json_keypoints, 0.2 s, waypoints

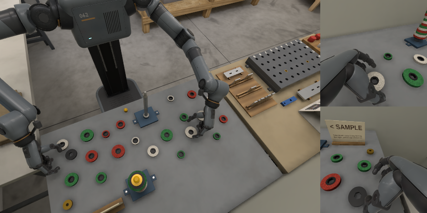R 577 -386 836, 15 47 -87, 90 -42 -8, 37, tips 17 10 113, 27 82 115, 6 44 75, -13 40 67. L 703 210 841, -15 -57 -81, -99 15 8, 45, tips 17 -4 124, 27 -88 125, 6 -44 75, -13 -40 67. Camera 873 -102 1555, -42 27 -87, 45 89 6
{"right": {"points": [559.5, -443.1, 940.0, 551.3, -374.6, 837.8, 602.6, -398.4, 833.5], "thumb": [17.3, 9.7, 113.2], "index": [27.0, 82.1, 115.0], "middle": [5.6, 43.7, 74.7], "ring": [-13.1, 39.9, 66.8]}, "left": {"points": [720.9, 277.6, 938.0, 670.7, 214.3, 843.4, 735.2, 204.7, 838.3], "thumb": [16.9, -4.1, 123.5], "index": [27.3, -88.2, 124.8], "middle": [5.6, -43.9, 74.7], "ring": [-13.1, -40.4, 67.1]}}

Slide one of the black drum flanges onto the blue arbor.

{"right": {"points": [538.0, -400.6, 936.9, 536.1, -331.5, 834.9, 585.0, -359.2, 830.8], "thumb": [17.4, 9.6, 113.2], "index": [26.9, 82.3, 115.0], "middle": [5.6, 43.5, 75.5], "ring": [-13.1, 39.9, 66.9]}, "left": {"points": [720.3, 276.4, 939.1, 670.5, 214.2, 843.6, 735.0, 205.0, 838.4], "thumb": [17.1, -3.6, 123.8], "index": [27.7, -88.4, 125.6], "middle": [5.6, -43.4, 75.0], "ring": [-13.1, -39.5, 66.7]}}
